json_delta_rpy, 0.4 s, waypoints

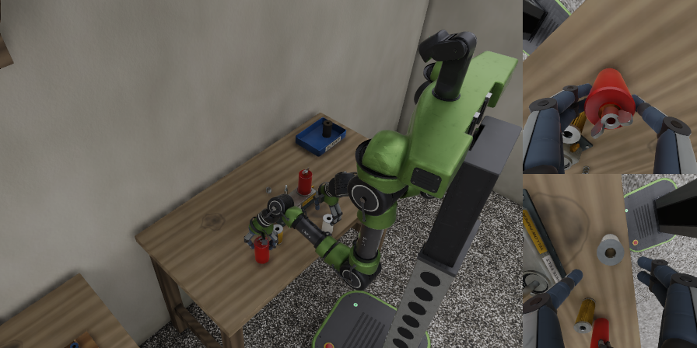R 331 -35 939, 0 1 -100, -96 28 0, 78, tips 0 -48 145, 12 47 147, -12 47 147. L 465 218 909, 0 0 -100, 77 64 0, 50, tips 0 34 145, 12 -32 146, -12 -33 146. Base. Camera -148 1029 2304, 42 -57 -70, -81 -58 -2

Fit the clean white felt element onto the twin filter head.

{"right": {"position": {"x": -7.5, "y": -17.8, "z": -0.3}, "rotation": {"roll": -0.2, "pitch": 0.0, "yaw": -4.0}, "thumb": {"thumb_x": 0.0, "thumb_y": -0.1, "thumb_z": -0.1}, "index": {"index_x": 0.0, "index_y": 0.0, "index_z": 0.1}, "middle": {"middle_x": 0.0, "middle_y": 0.3, "middle_z": 0.0}}, "left": {"position": {"x": 0.1, "y": 0.1, "z": 0.5}, "grip": 0.28, "thumb": {"thumb_x": 0.0, "thumb_y": -20.7, "thumb_z": -4.5}, "index": {"index_x": 0.0, "index_y": 17.1, "index_z": -4.0}, "middle": {"middle_x": 0.0, "middle_y": 18.4, "middle_z": -4.7}}, "base": {"forward": -0.1, "left": 0.0, "turn_left": 0.0}}
